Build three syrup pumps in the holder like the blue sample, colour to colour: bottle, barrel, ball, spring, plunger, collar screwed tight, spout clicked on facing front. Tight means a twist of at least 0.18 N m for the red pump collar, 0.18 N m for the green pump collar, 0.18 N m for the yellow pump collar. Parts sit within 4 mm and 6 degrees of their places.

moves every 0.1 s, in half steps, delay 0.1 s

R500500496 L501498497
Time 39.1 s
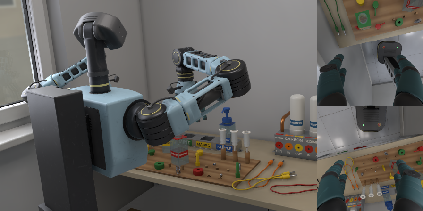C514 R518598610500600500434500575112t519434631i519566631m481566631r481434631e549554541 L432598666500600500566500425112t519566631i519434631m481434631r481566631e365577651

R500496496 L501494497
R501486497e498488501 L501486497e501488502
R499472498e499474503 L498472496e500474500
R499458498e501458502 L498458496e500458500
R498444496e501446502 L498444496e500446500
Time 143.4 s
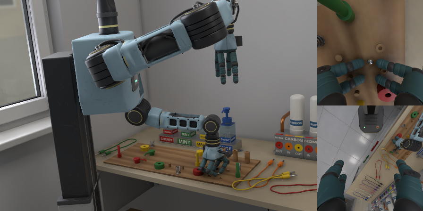C514 R548555562500600500502500600112t519434631i519566631m481566631r481434631e524511490 L542669627500600500426500433018t519517609i519483609m481483609r481517609e469600645

Lt500495500i500505500m500505500r500495500
Lt500496500i500505500r500495500
Lt500499500i500501500m500501500r500499500
Lt500500499i500501499m500501499r500499499
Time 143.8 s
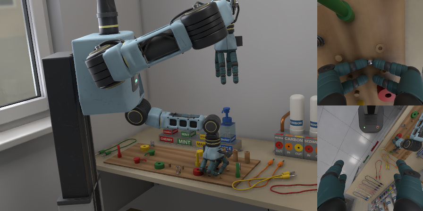C514 R548555562500600500502500600112t519434631i519566631m481566631r481434631e524511490 L542669627500600500426500433008t519512609i519487609m481489609r481512609e469600645

Lt500498499i500503499m500502499r500498499
hold
hold
L496468506
L496436517
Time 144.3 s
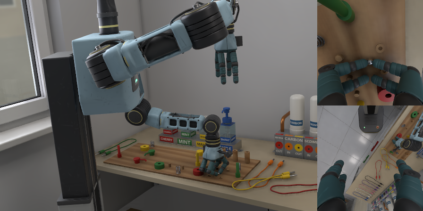C514 R548555562500600500502500600112t519434631i519566631m481566631r481434631e524511490 L542669627500600500426500433007t519511608i519488608m481491608r481509608e469600645

L494410548
L490404580
L488410607e485474567
L488414622
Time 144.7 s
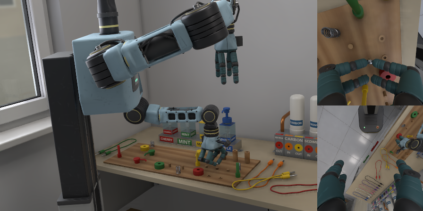C514 R548555562500600500502500600112t519434631i519566631m481566631r481434631e523511490 L541658633500600500426500433008t519511609i519488609m481491608r481509608e466598649

L488422628
L490426632
L491432634
L491434636
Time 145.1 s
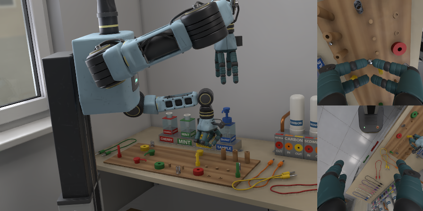C514 R548555562500600500502500600112t519434631i519566631m481566631r481434631e524511490 L540645653500600500426500433008t519511609i519488609m481491608r481509608e463593660

L491438636
L494440637
L497444638
L497448640
